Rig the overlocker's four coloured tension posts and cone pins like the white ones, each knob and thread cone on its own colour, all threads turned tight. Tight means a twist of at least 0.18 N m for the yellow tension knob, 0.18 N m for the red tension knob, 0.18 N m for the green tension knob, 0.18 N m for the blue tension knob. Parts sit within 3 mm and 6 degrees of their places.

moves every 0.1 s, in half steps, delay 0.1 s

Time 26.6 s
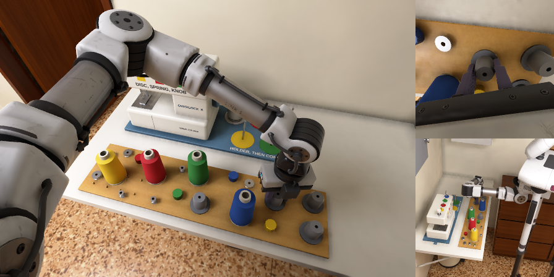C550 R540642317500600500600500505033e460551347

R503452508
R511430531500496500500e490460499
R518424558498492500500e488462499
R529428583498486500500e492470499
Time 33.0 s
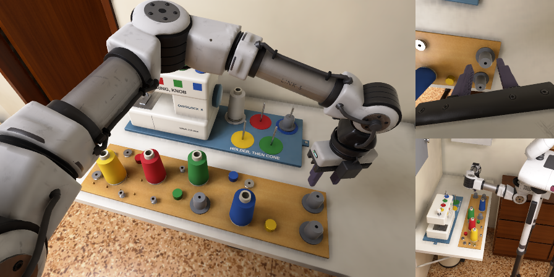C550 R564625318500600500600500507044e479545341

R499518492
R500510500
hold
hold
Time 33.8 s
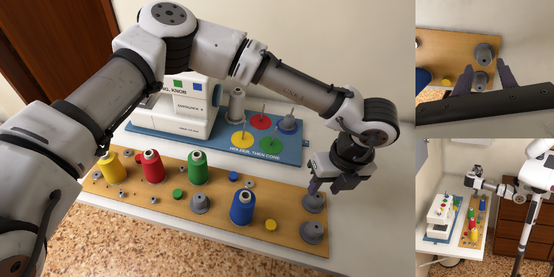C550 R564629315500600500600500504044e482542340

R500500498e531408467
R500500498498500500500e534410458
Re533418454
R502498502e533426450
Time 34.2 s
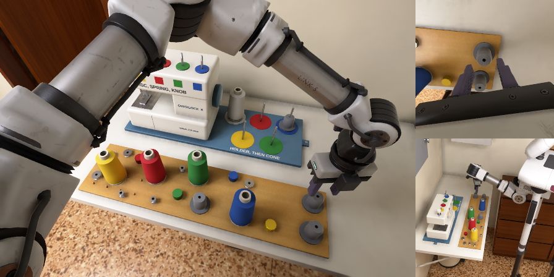C550 R564629315500600500600500504044e486528334

Re535434448
Re534440444
Re534448444
Re532456444
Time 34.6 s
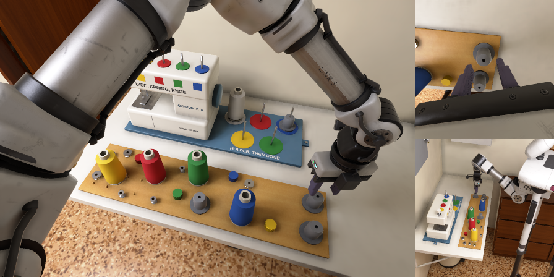C550 R564629315500600500600500504044e493514324

Re524470457
hold
hold
R500500500
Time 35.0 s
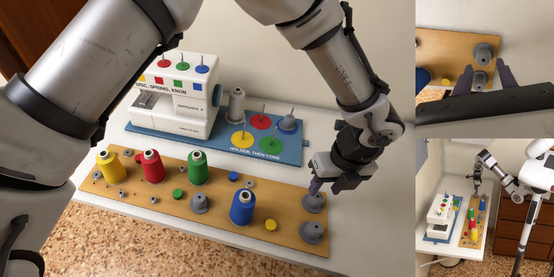C550 R564629315500600500600500504044e498508316

hold
hold
R496514498e501510508
R494530499e500524518
R496542498e501536526
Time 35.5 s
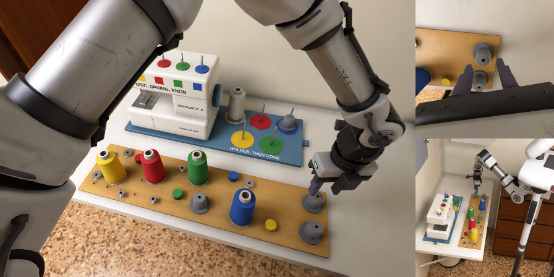C550 R564630315500600500600500504044e498509316

R500544500e501542526
R500542500e501544526
R500538502500500500495e499542524
R500524502e496528519
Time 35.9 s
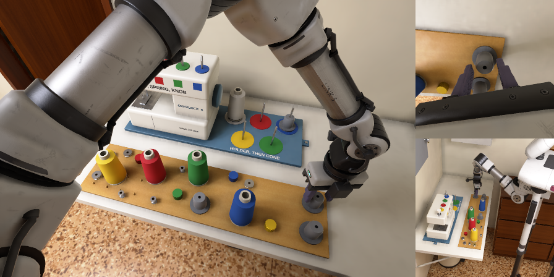C550 R564638315500600500600500504044e498517321

R500512500e495518513
Re495508509
R500502500502500500495
R500500500
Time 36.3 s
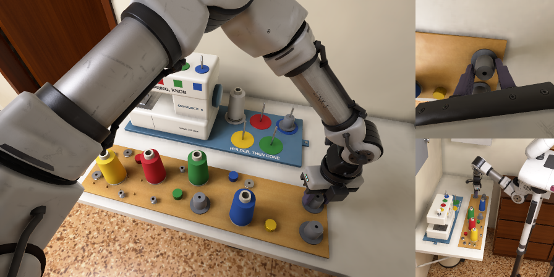C550 R564642315500600500600500504039e497521324

R500500498500500500495
hold
hold
hold
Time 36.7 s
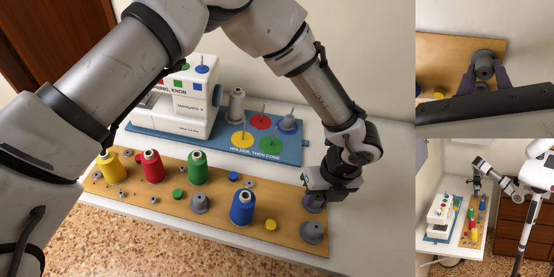C550 R564642315500600500600500504032e497521324

R500480500500500500495e487496507
R499458506500498500500e472492517
R491436527500490500500e447492534
R483426552500478500500e430498546
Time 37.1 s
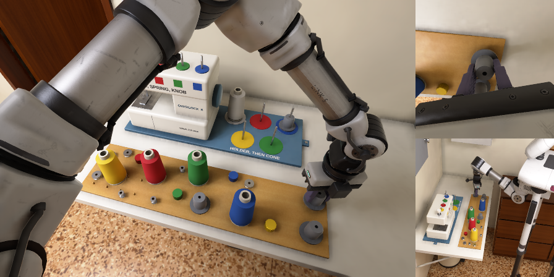C550 R563634317500600500600500507032e492520328

R476428577500462500500e419508551
R472438593500450500500e419520551
R467448604500444500500e421532549
R465456606500444500500e428536542
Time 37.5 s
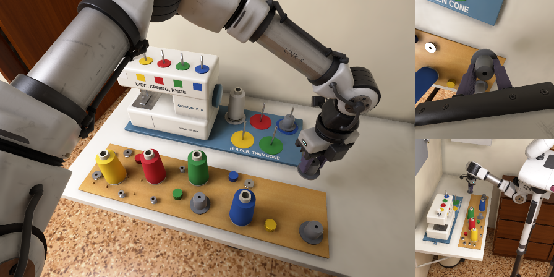C550 R559622332500600500595500532032e480521335

R465462608500444500500e443526528
R465466610500444500500e459506514
R466472612500442500500e473496507
R466476612500444500500e478496504
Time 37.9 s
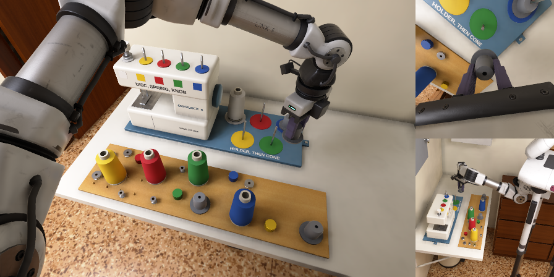C550 R551615354500600500575500567032e467526341

R466480612500444500500
R466486612500444500500
R467494608500444500500
R470504600502446500500
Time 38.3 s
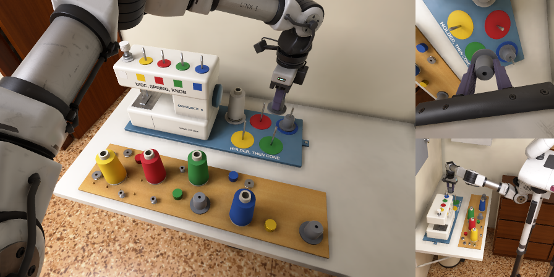C550 R544611377500600499543501590032e464527343

R479516573502456500500e512520503
R488524543502466500500
R496522519500482500500
R499516506
